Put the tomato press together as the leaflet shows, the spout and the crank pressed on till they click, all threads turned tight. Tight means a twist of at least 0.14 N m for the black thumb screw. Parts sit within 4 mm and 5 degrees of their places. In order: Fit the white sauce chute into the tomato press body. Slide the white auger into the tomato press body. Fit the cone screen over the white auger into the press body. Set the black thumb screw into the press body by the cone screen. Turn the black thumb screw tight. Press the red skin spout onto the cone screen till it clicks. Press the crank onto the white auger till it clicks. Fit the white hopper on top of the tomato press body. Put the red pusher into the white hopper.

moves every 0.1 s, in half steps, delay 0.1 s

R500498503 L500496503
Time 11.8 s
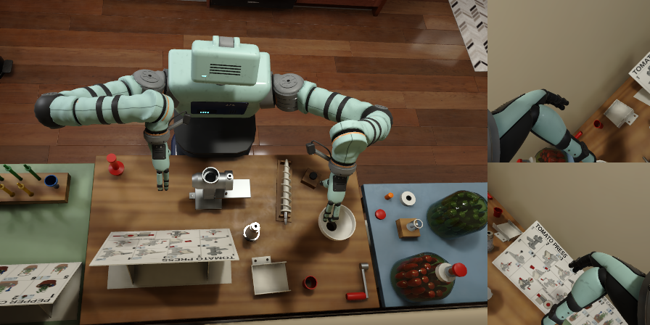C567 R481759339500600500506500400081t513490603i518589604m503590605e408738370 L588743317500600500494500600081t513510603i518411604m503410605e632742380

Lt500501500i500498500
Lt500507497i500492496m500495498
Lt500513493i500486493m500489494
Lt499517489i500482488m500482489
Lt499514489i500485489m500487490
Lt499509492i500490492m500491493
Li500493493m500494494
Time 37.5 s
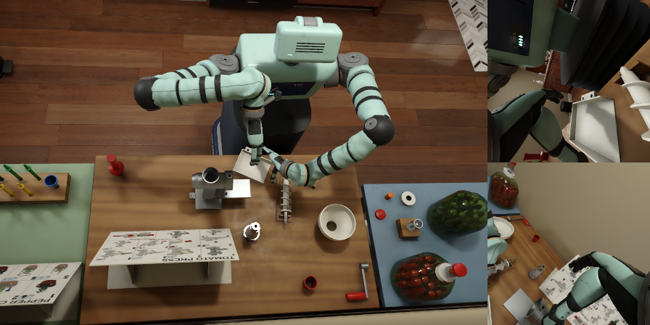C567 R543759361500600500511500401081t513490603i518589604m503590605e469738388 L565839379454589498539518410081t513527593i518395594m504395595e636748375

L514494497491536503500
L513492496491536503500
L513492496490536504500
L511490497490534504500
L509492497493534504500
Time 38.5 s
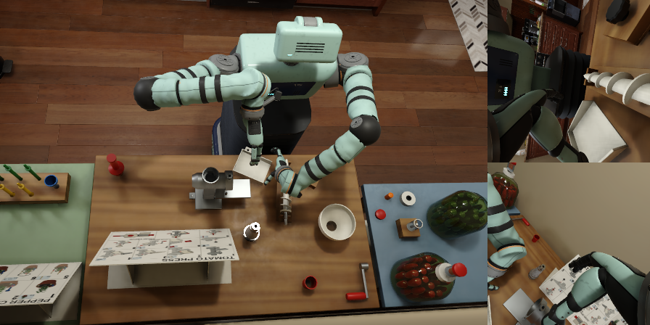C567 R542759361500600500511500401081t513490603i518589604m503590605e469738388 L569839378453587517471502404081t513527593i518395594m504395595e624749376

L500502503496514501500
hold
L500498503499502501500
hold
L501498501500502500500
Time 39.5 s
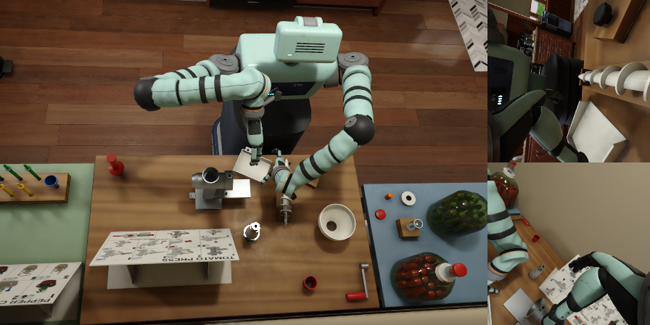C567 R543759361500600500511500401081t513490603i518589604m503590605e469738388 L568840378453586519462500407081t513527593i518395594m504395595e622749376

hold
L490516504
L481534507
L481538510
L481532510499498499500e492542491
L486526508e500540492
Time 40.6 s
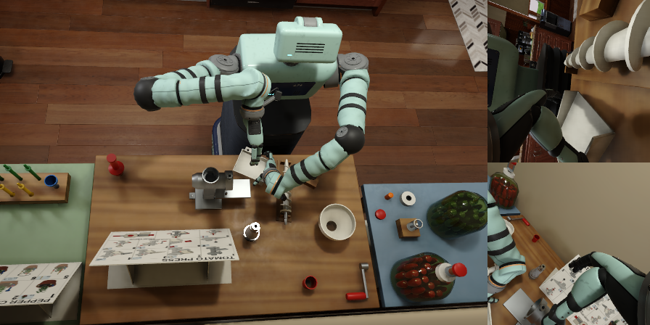C567 R543759361500600500511500401081t513490603i518589604m503590605e469738388 L562851380454587519463500407081t513527593i518395594m504395595e618761373

Lt500495503i500506504m500504503
Li500506504m500504503
Li500506504m500505504
Lt500498501i500505503m500504503
Lt500499501i500505503m500505503
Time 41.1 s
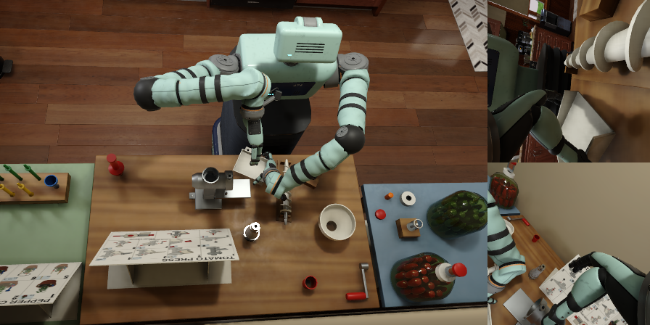C567 R543759361500600500511500401081t513490603i518589604m503590605e469738388 L562850380454587519463500407081t513522596i518402599m504400599e618761373

Lt500499501i500500499m500505503
Lt500498502i500498499m500505503
Lt500496503m500504503
Lm500505503
Lt500496502m500505502
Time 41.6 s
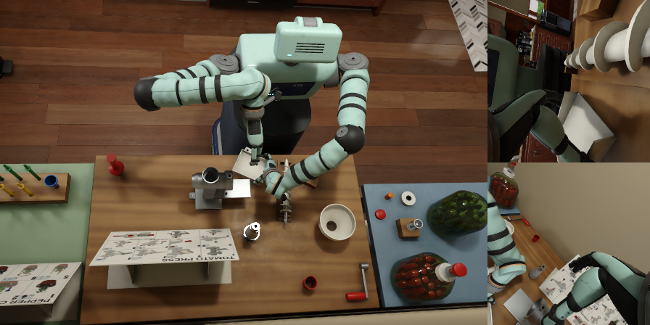C567 R543759361500600500511500401081t513490603i518589604m503590605e469738388 L562850380454587519463500407081t512519599i518402599m504406604e618761374

Lt501497501i500504502m500502500
Lt501489503i500509503m500504500
Lt501482505i500513505m500507501
Lt500481505i500512504m500509501
Lt500481505i500512504m500510502
Lm500510502
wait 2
L500484503500498500500e513498499
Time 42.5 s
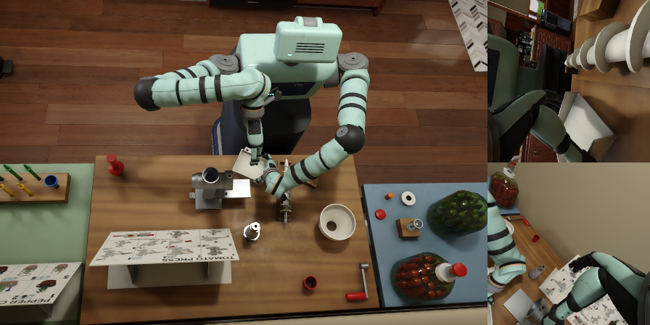C567 R543759361500600500511500401081t513490603i518589604m503590605e469738388 L562850380454587519463500407081t512515601i518406601m504407604e618761374

L501470504500492500500e526490498
L503464506499482501500e534482498
L503464509499472501500
L501462513501468501500
L501462516501466501500
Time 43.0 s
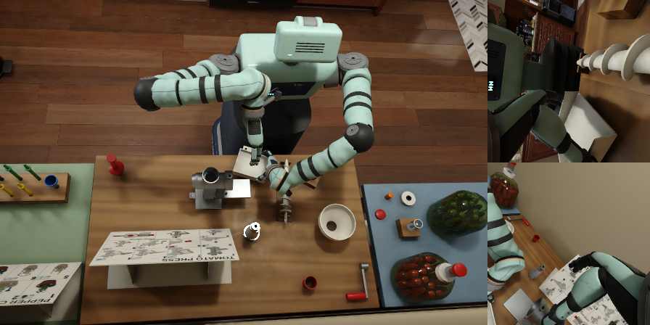C567 R543759361500600500511500401081t513490603i518589604m503590605e469738388 L562844380452587512476500403081t513515601i518406601m504407604e625756373

L501464518500464500500
L500464520500464500500t498482504m500511502
L500466523501464501500
L501466524501464501500
L502468526500466500500
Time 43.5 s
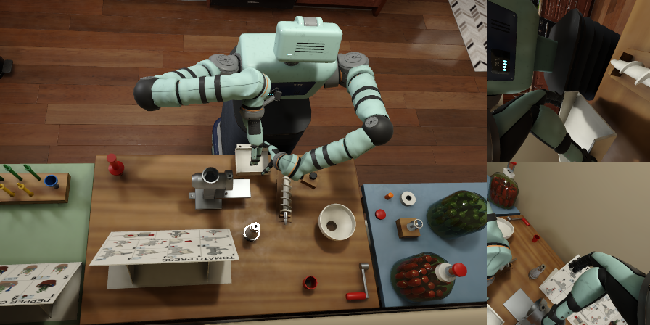C567 R542759361500600500511500401081t513490603i518589604m503590605e469738388 L562835384451587495510500400081t513515601i518406601m504407604e636746376

L499468525500466500500
L497466525501466501500
L497466523500464503500
L497468511499464501500
L497472497500466500500
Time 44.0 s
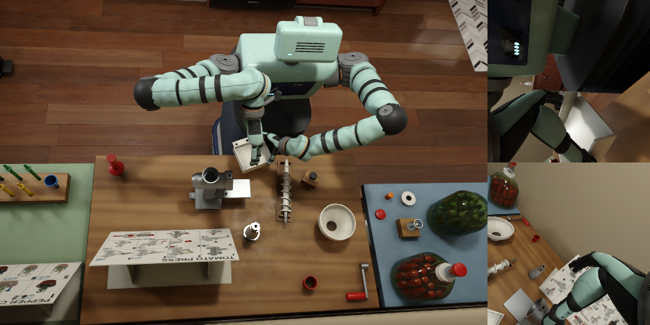C567 R542759361500600500511500401081t513490603i518589604m503590605e469738388 L561826390455587478543500410081t513515601i518406601m504407604e642737380

L495482483501466501500
L495492472501466501500
L498496469500464500500
L499496467499464501500
L501494469499466501500
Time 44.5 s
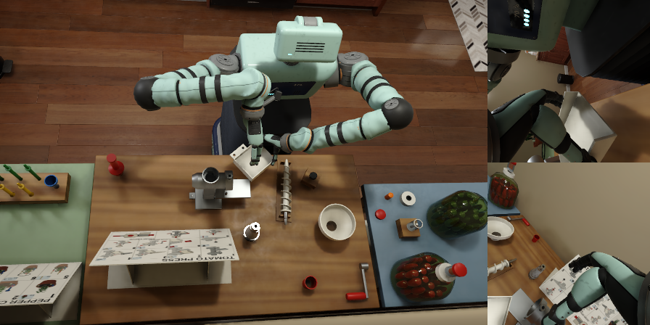C567 R543759361500600500511500401081t513490603i518589604m503590605e469738388 L560823384465587465571500430081t513515601i518406601m504407604e644734383

L501494469499466501500
L496494467500464500500
L492494469500464500500
L485496473497464500500e485508493
L478498477497464500500e475510491
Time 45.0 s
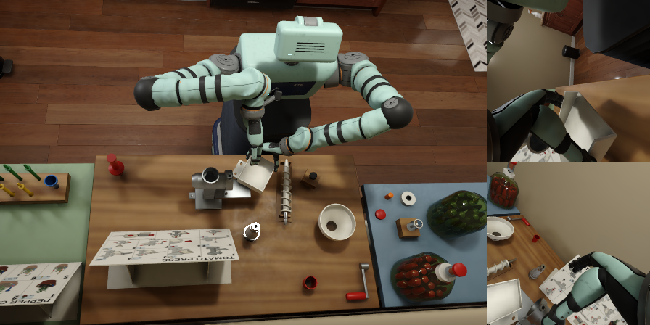C567 R543759361500600500511500401081t513490603i518589604m503590605e469738388 L560822374479587455591500458081t513515601i518406601m504407604e643733383

L472498482499464501500
L468498487499466501500
L469498494500468500500
L472498499500472500500
L477498500499480501500t498483503i500512504
